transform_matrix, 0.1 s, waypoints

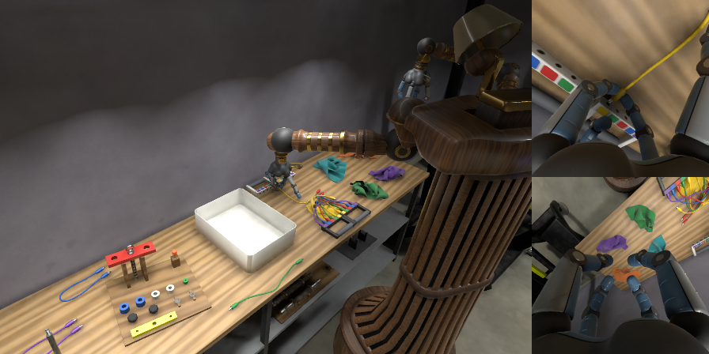R 570 -153 526, 0 0 -100, 81 58 0, 44, tips 0 -32 178, 31 0 179, 0 31 178, -32 0 179. L 666 492 21, 1 -2 -100, -87 -50 0, 163, tips 0 148 155, 16 0 178, 0 -34 132, -13 0 177. Base. Camera -905 1088 1170, 80 -26 -54, -28 -96 5
right matrix: -0.581 0.814 0.002 0.570 0.814 0.581 0.002 -0.153 0.000 0.003 -1.000 0.526; gripper: 0.044; thumb: 0.000 -0.032 0.178; index: 0.031 0.000 0.179; middle: 0.000 0.031 0.178; ring: -0.032 0.000 0.179
left matrix: 0.497 -0.868 0.009 0.666 -0.868 -0.497 -0.017 0.492 0.020 0.001 -1.000 0.021; gripper: 0.163; thumb: 0.000 0.148 0.155; index: 0.016 0.000 0.178; middle: 0.000 -0.034 0.132; ring: -0.013 0.000 0.177
base: 0.000 0.000 0.000

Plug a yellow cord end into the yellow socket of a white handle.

right matrix: -0.573 0.819 0.004 0.569 0.819 0.573 0.004 -0.154 0.001 0.005 -1.000 0.526
left matrix: 0.497 -0.868 0.012 0.666 -0.868 -0.497 -0.015 0.493 0.019 -0.003 -1.000 0.021; index: 0.000 0.000 0.168; middle: 0.000 -0.034 0.133; ring: 0.003 0.000 0.167
base: 0.000 -0.001 0.000
